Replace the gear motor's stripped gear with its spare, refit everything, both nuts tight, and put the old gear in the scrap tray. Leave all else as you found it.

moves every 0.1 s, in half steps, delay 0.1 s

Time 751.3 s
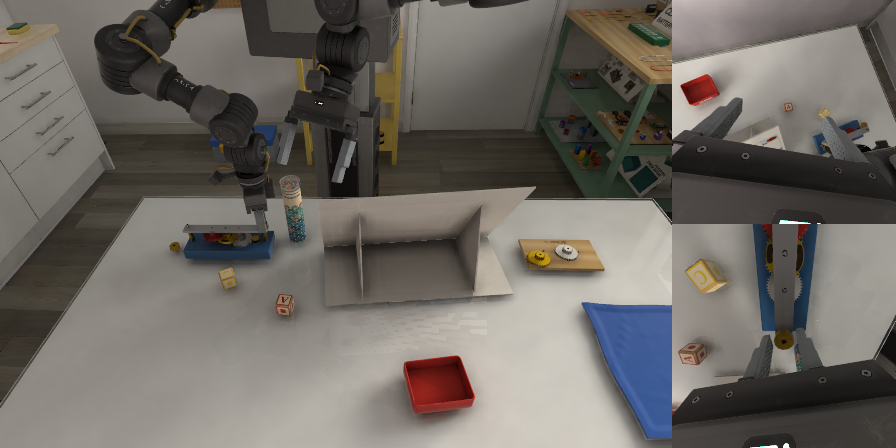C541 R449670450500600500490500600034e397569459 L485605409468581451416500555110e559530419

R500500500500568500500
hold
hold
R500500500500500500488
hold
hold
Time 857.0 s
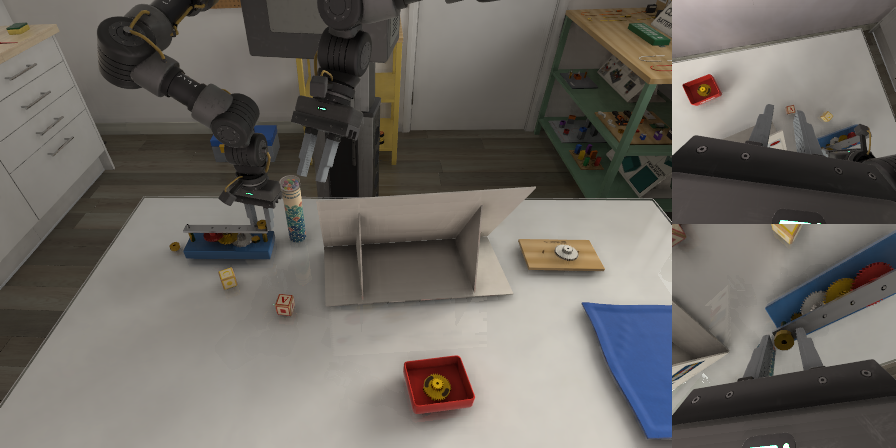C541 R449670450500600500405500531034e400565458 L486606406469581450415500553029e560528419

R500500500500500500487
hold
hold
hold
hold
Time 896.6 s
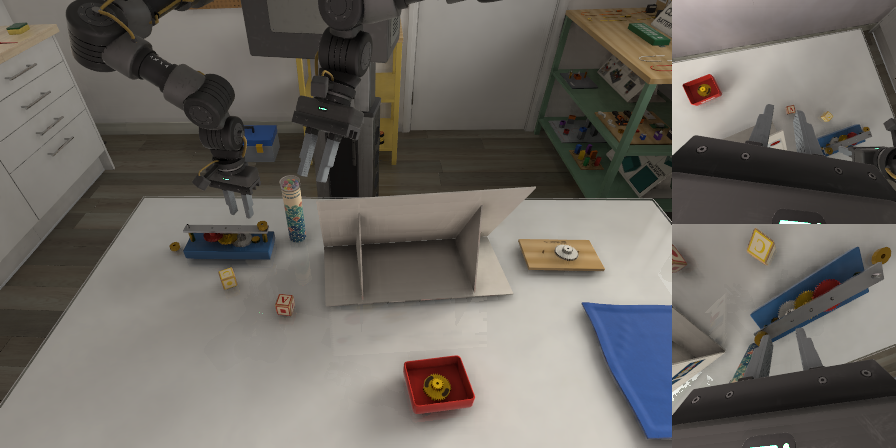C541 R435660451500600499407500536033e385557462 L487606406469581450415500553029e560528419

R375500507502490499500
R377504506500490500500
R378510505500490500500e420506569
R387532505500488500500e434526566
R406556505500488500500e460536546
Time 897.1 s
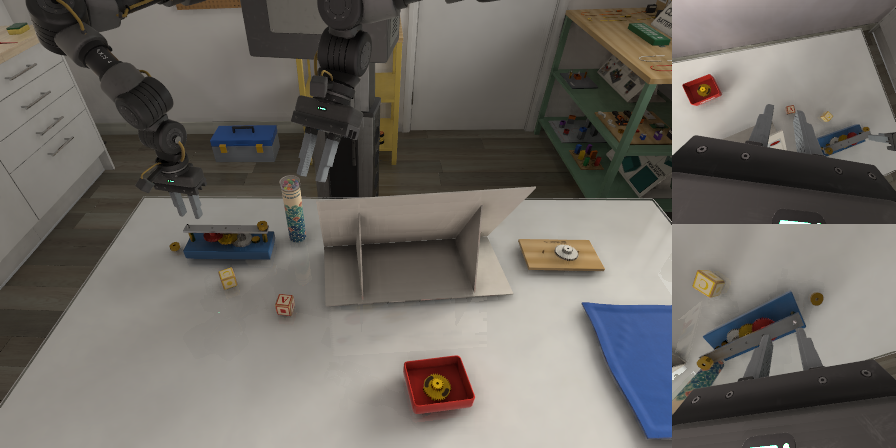C541 R403661452500600500404500527033e362554478 L487606406469581450415500553029e560528419

R433576504498490501500e484546525
R463580500498492501500e497562518
R484570500498492501500e502562515
R494546501
R498524501
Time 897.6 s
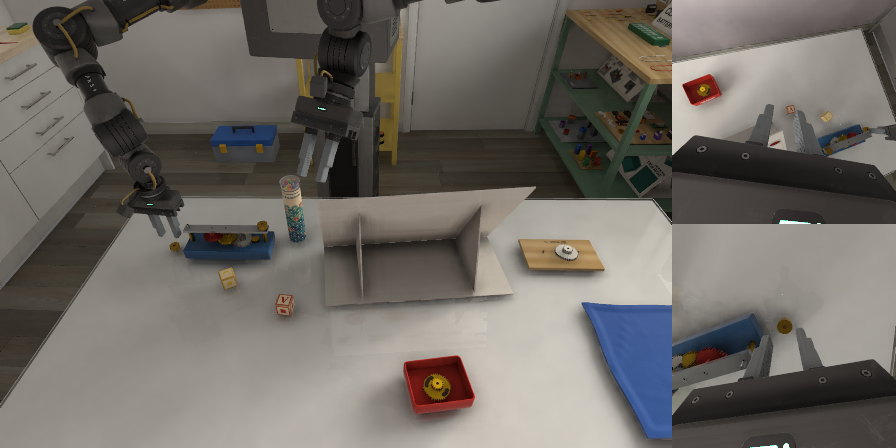C541 R388679453500600500402500518033e357567486 L486606406469581450415500553029e560528419

R503510501500500500500
hold
hold
R500498500
hold
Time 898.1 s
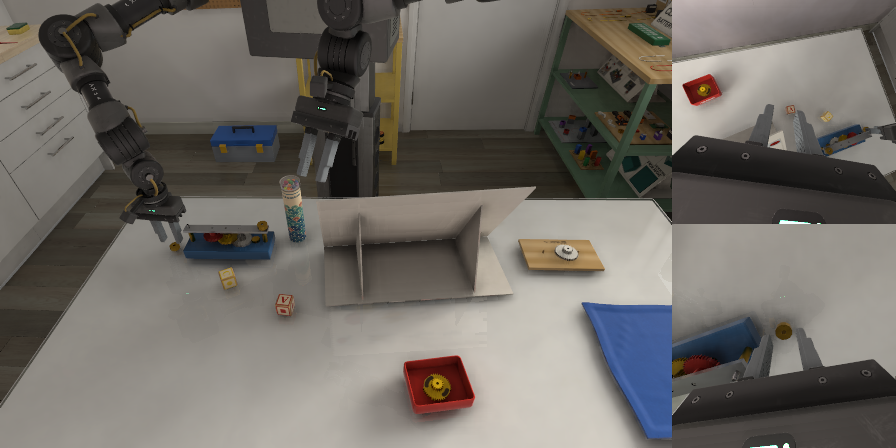C541 R388682453500600500402500517033e357570486 L486606406469581450415500553029e560528419

hold
R500502500500504500500
R500508500500512500500
R501518502500520500500
R503528501500526500500
R501530502500522500500
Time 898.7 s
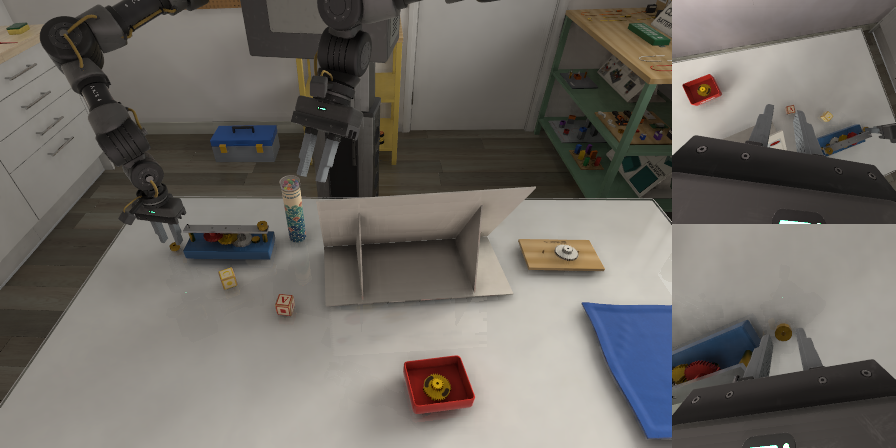C541 R387683453500600500403500525033e358571486 L486606406469581450415500553029e560528419

R500524500
R500516500
hold
hold
R498498501500500500488
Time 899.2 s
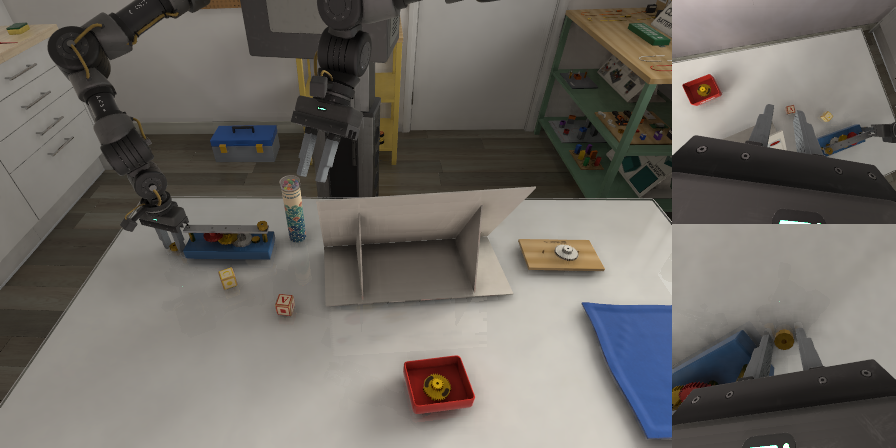C541 R388689453500600500406500534033e359576486 L486606406469581450415500553029e560528419

hold
R500500500
hold
hold
R500500500500500500496
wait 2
R500490500500498500500
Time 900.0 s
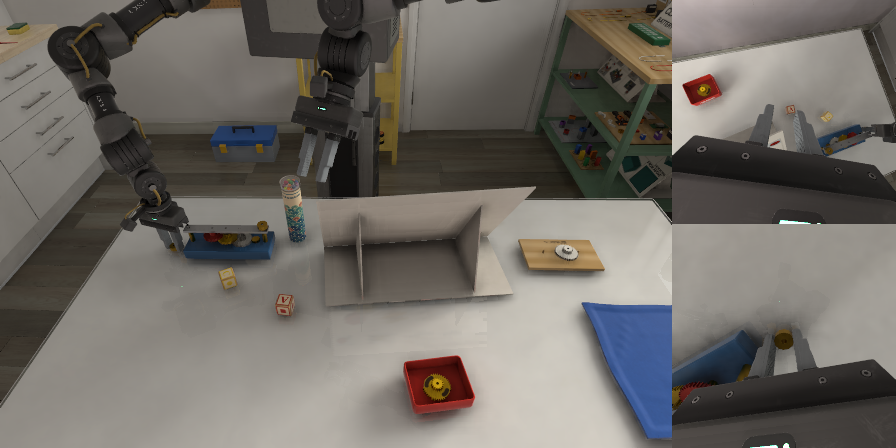C541 R388689453500600500406500534025e359575486 L486606406469581450415500553029e560528419

R500478500500490500500
R502468499500464500500
R503462501500436500500
R507458500500410500500e493464495
R512454500500394500500e494462494
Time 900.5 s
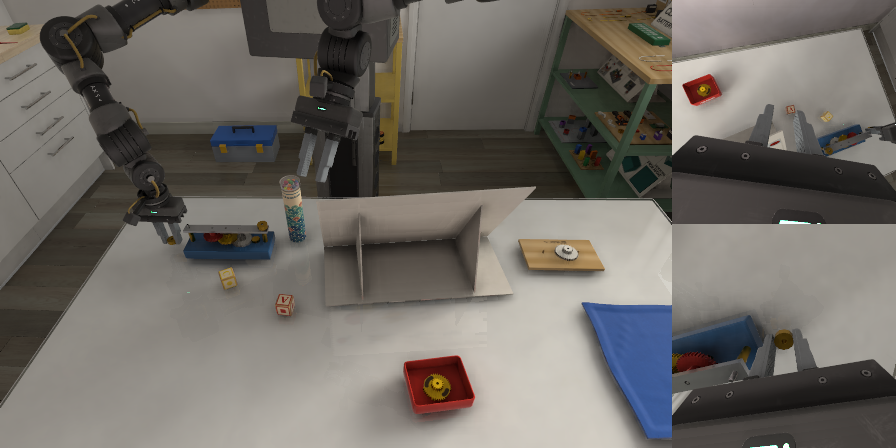C541 R388682453500600500400500503025e358570486 L486606406469581450415500553029e560528419

R516452500500388500500e496464493
R521452500500386500500e499468491
R525456499500386500500e505466485
R530458499500386500500e506472487
R533458497500386500500e510476485
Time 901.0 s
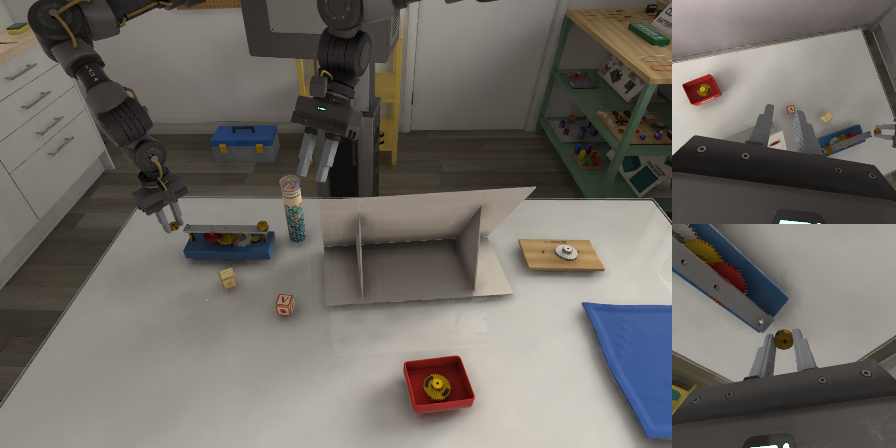C541 R393670453500600499444500417025e357561484 L486606406469581450415500553029e560528419

R534460499500386500500e516472479
R532470500501388502500e520468475
R528482500501392502500
R518498499502408499500
R509510499502430499500
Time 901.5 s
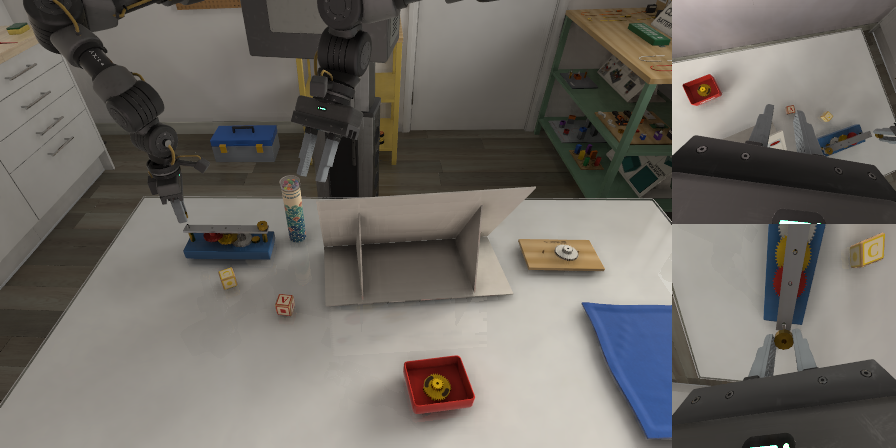C541 R401663453500600500538500408025e361554479 L487606406469581450415500553029e560528419

R503520501500460500500
R500520500500482500500
R500512500
hold
hold
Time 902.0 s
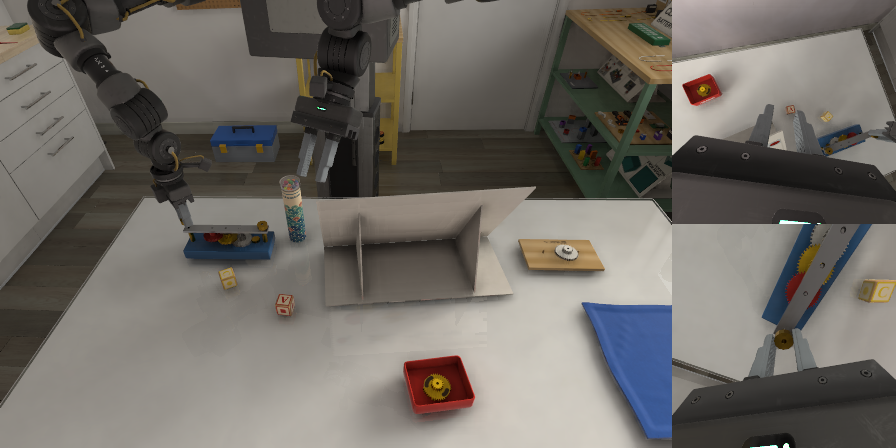C541 R401666453500600501561500421025e363556477 L486606406469581450415500553029e560528419

hold
R500500500
R500502500
R501506502
R501508502
R499510503
R498512501
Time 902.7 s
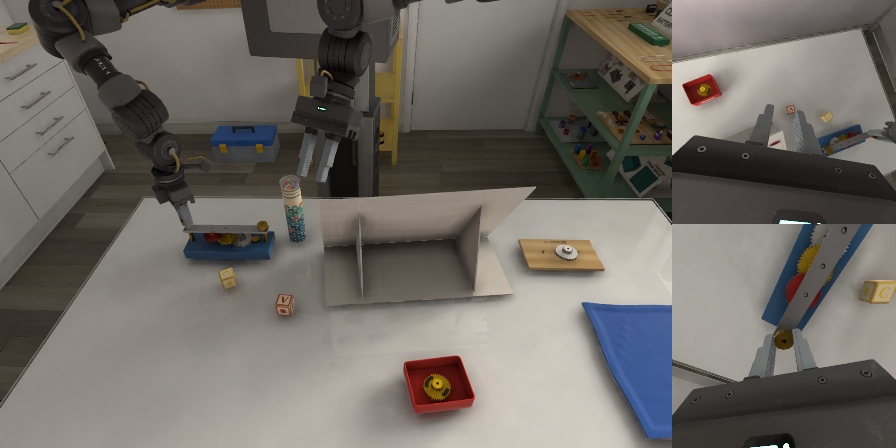C541 R402667453500600500561500421025e363556477 L486606406469581450415500553029e560528419

R500512500
R500508500
hold
hold
R500502500500542500500
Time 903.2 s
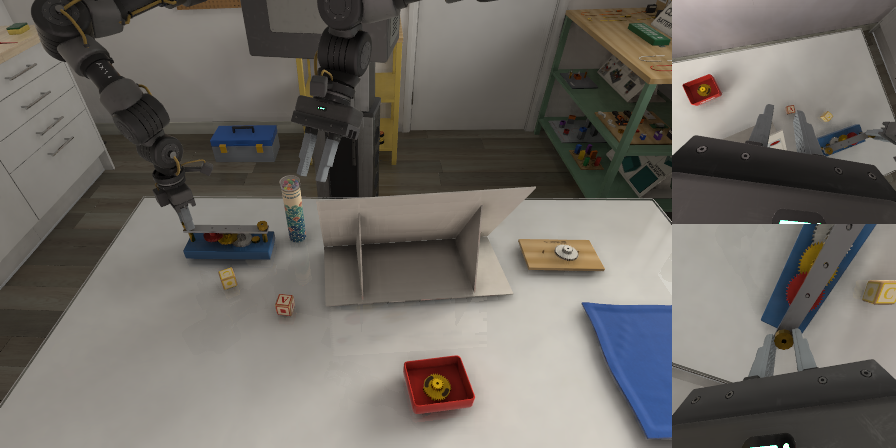C541 R402669453500600500561500421025e364558477 L487606406469581450415500553029e560528419

R500502500500586500500
R500502500498608501500
R500502500498612501500
R500502500500612500500e493518511
R500502500500612500500
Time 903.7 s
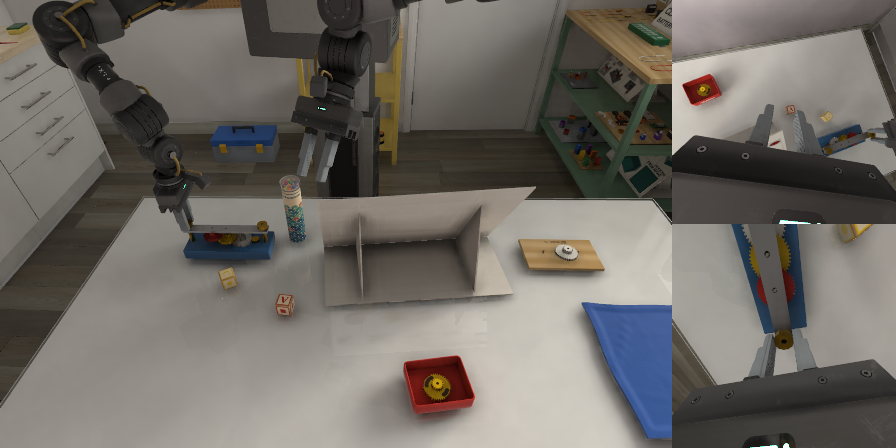C541 R402669453500600500488500401025e362562479 L486606406469581450415500553029e560528419

R500502500500612500500
R501502502500612500500
R501502502500610500500
R501502502500612500500e494516510
R501502502500612500500
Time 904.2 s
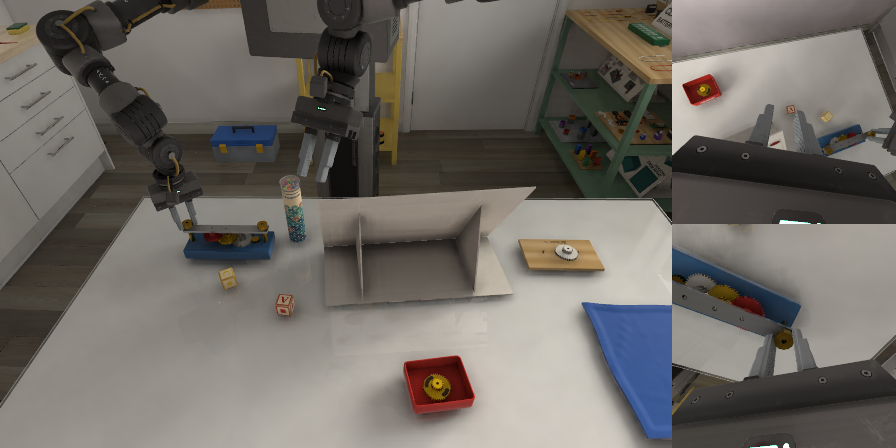C541 R401670453500600500411500455025e360567482 L486606406469581450415500553029e560528419

R501502502500612500500
R501502502500610500500
R501502502500612500500
R501502502500612500500
R501502502500612500500e500516507
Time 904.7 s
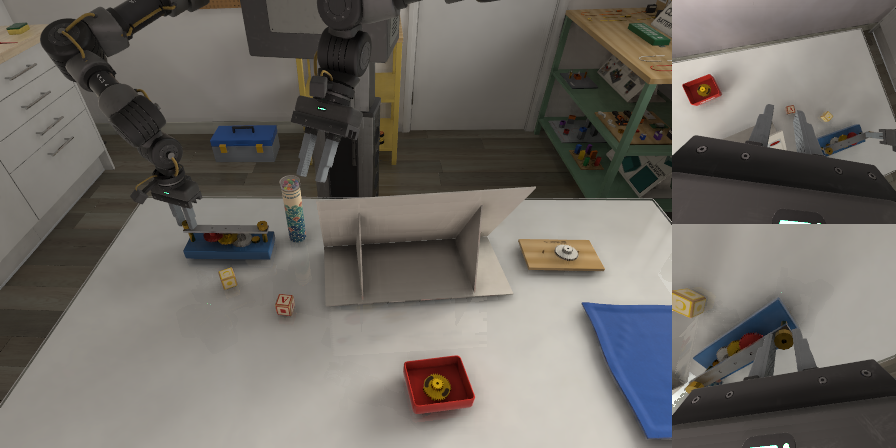C541 R401670453500600500413500549025e359571485 L486606406469581450415500553029e560528419

R501502502500610500500
R501502502500612500500
R501502502500612500500
R501502502500612500500
R501502502500610500500e503502498
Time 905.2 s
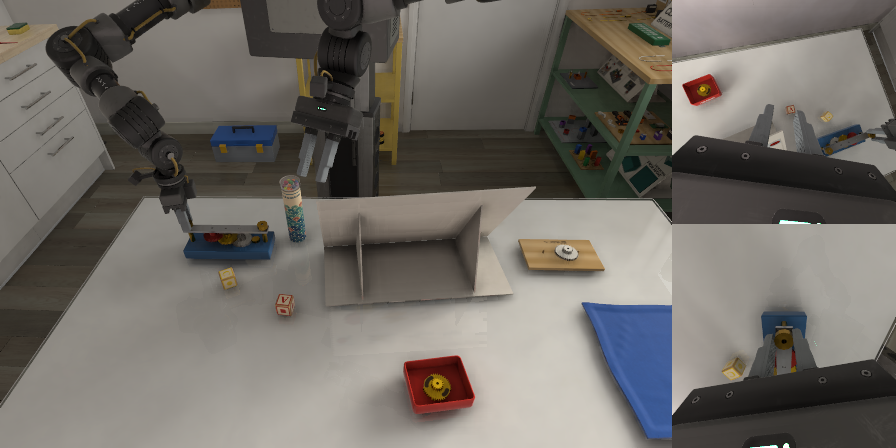C541 R401670453500600500493500600025e358576487 L486606406469581450415500553029e560528419

R501502502500610500500e501492495
R501502502500610500500
R501502502500612500500e502502499
R501502502500612500500e502500499
R501504502500610500500
